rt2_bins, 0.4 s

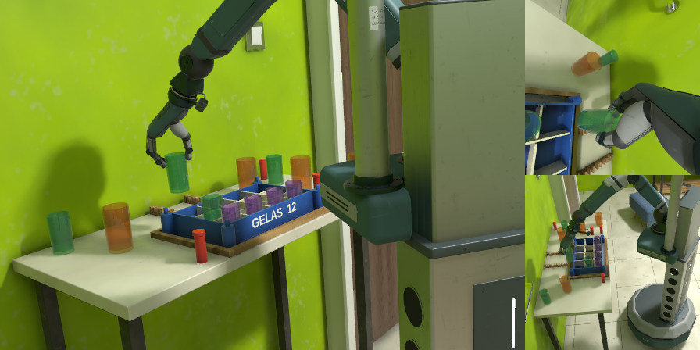R 460 441 175, 31 -22 -93, 19 97 -17, 43, tips 15 17 124, 21 76 125, 4 74 125. Base. Camera -848 504 411, 96 -19 -22, -22 -97 -8

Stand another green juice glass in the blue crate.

0 102 63 128 128 128 116 181 128 128 128 128 128 128 128 128 128 128 128 128
